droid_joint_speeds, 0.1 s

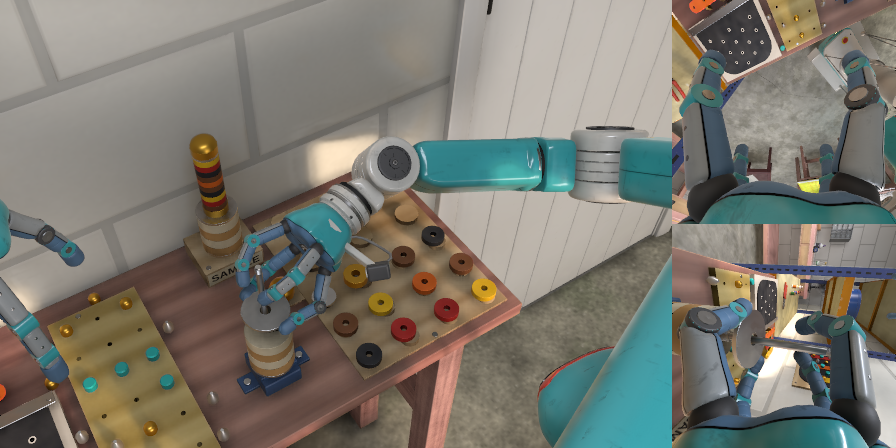R joints 44 33 -43 93 107 -41 -10, 488 7 153, 11 96 -24, 72 9 69, 58, tips 0 -47 123, 24 0 120, 0 24 120, -41 0 123. L joints 118 58 -93 76 -60 98 -50, 507 249 374, 0 0 -100, 0 -100 0, 126, tips 0 73 123, 73 0 123, 0 -73 123, -73 0 123. Torso joints 441. Camera 109 336 819, 42 -52 -74, -79 -61 -2

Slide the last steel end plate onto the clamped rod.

[-0.14, -0.11, 0.03, -0.17, 0.05, -0.06, -0.29, 0.65, 0.000, -0.025, 0.005, 0.034, 0.000, 0.014, 0.000, 0.033, 0.014, -0.037, 0.000, 0.014, 0.00, 0.00, 0.00, 0.00, 0.00, 0.00, 0.00, 0.00, 0.000, 0.000, 0.000, 0.000, 0.000, 0.000, 0.000, 0.000, 0.000, 0.000, 0.000, 0.000, 0.000]
